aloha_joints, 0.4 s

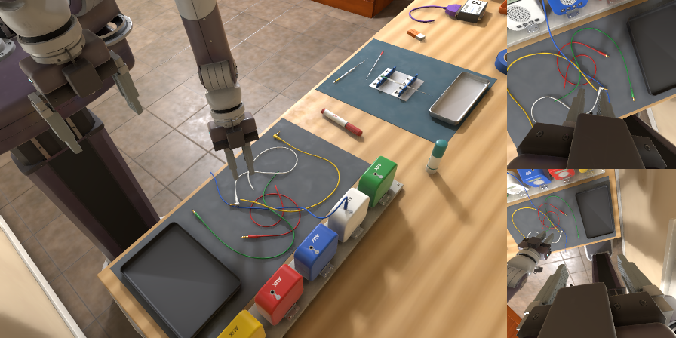R joints -40 22 -2 111 0 49 40, 346 50 380, 0 0 -100, 0 -100 0, 94. L joints 21 20 71 84 -62 -18 13, 378 249 104, 30 -17 -94, -48 -88 1, 26. Torso joints 898. Camera 809 -29 720, -52 37 -77, 69 72 -12
[0.373, 0.343, 1.244, 1.474, -1.088, -0.311, 0.232, 0.28, -0.696, 0.383, -0.043, 1.946, -0.001, 0.859, 0.697, 1.00, 0.898]

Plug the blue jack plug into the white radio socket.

[0.150, 0.719, 0.872, 1.553, -1.083, -0.017, 0.457, 0.28, -0.697, 0.379, -0.043, 1.949, -0.001, 0.857, 0.699, 1.00, 0.898]
